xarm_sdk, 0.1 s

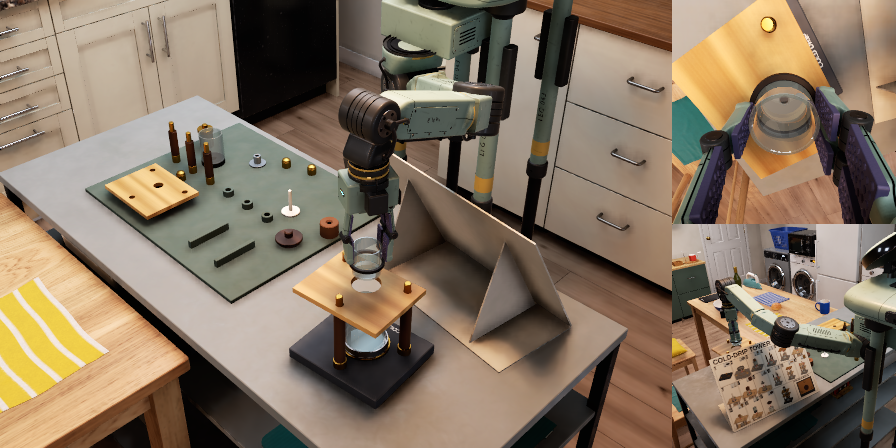R 724 351 1033, 0 -1 -100, -90 43 0, 48. Base. Camera 1470 1071 1828, -56 -59 -58, -72 69 -1
arm.set_servo_cartesian([723.8, 351.2, 1032.9, 179.9, -0.4, -115.3])
arm.set_gripper_position(343)
base.move(0.0, 0.0, 0.0)

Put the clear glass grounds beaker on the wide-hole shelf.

arm.set_servo_cartesian([727.1, 354.0, 1030.9, 180.0, 0.1, -115.3])
arm.set_gripper_position(278)
base.move(-0.2, 0.1, 0.0)
